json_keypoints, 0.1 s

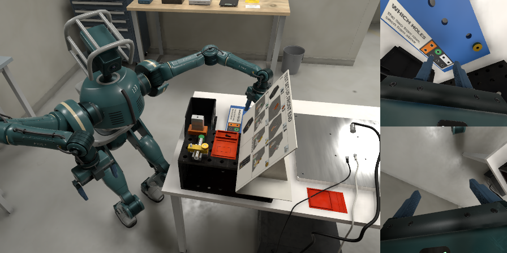R 369 -307 268, 0 0 -100, 0 100 0, 110. L 462 489 137, -11 -25 -96, 93 -37 -1, 44. Base. Camera 981 -467 1022, -52 52 -68, 73 68 -4
{"right": {"points": [369.4, -306.8, 387.8, 369.5, -371.8, 267.8, 369.4, -241.8, 267.8]}, "left": {"points": [476.0, 519.1, 252.5, 492.0, 476.9, 136.8, 432.6, 500.9, 137.6]}, "base": [0.0, 0.0, 0.000]}

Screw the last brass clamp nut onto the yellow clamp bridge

{"right": {"points": [369.4, -306.9, 387.6, 369.5, -371.8, 267.6, 369.4, -241.8, 267.6]}, "left": {"points": [511.2, 511.4, 229.9, 541.3, 475.0, 115.0, 477.2, 478.0, 115.2]}, "base": [0.0, -0.2, 0.000]}
